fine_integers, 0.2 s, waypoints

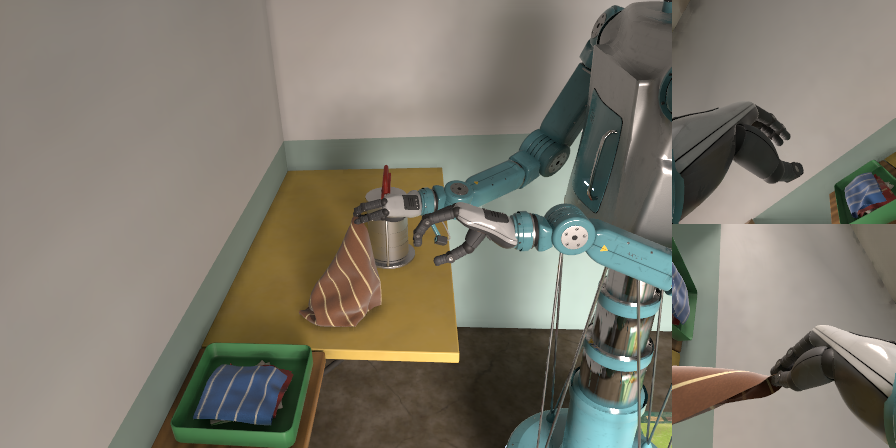R 591 -11 266, 93 -15 -35, 34 72 61, 0, tips 14 40 125, 23 48 125, 4 49 126. L 435 260 357, 79 6 -62, -61 -4 -79, 40, tips 15 -19 124, 21 -74 125, 4 -75 125. Base. Camera 439 1079 865, 16 -86 -48, -99 -14 -8
59055,-1127,26631,8116,17637,3641,0,1383,3991,12530,2264,4835,12509,430,4857,12555,43518,26025,35667,-17278,16088,-7817,4023,1489,-1920,12449,2089,-7420,12533,426,-7466,12486,0,0,0

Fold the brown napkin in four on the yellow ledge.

57587,-761,25032,7803,17739,3358,0,1727,5970,11785,1999,3772,12081,410,4265,12257,43524,26012,35687,-17279,16087,-7817,4015,1524,-1947,12482,2087,-7466,12580,422,-7535,12505,14,-2,3
